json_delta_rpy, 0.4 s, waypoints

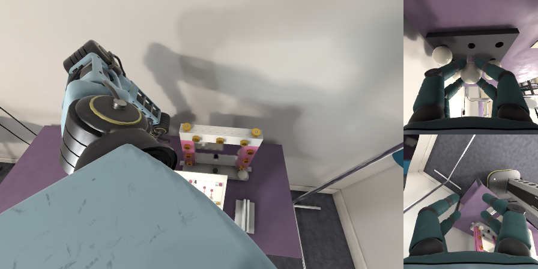R 464 -259 1120, -1 0 -100, -100 9 1, 39, tips 18 -27 131, 19 28 131, -19 27 131, -19 -27 131. L 138 575 824, -40 42 -81, -72 -69 0, 13, tips 19 14 130, 19 -15 131, -19 -15 131, -19 16 130. Base. Head 52 56. Camera 97 57 1542, 34 44 -83, 79 -61 0

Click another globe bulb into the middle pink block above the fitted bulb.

{"right": {"position": {"x": -0.5, "y": -0.1, "z": 0.2}, "thumb": {"thumb_x": -0.2, "thumb_y": -0.2, "thumb_z": 0.1}, "index": {"index_x": 0.0, "index_y": -0.3, "index_z": 0.0}, "middle": {"middle_x": 0.0, "middle_y": 0.3, "middle_z": 0.1}, "ring": {"ring_x": 0.0, "ring_y": -0.4, "ring_z": 0.1}}, "left": {"position": {"x": 52.8, "y": -32.0, "z": 150.2}, "rotation": {"roll": -12.0, "pitch": -13.0, "yaw": 12.8}, "grip": 0.00, "thumb": {"thumb_x": -0.7, "thumb_y": -9.7, "thumb_z": -3.4}, "index": {"index_x": 0.0, "index_y": 14.9, "index_z": -5.7}, "middle": {"middle_x": 0.0, "middle_y": 15.7, "middle_z": -6.3}, "ring": {"ring_x": 0.0, "ring_y": -14.2, "ring_z": -5.3}}, "base": {"forward": -0.1, "left": 0.0, "turn_left": 0.0}, "head": {"pan": -0.2, "tilt": 0.0}}
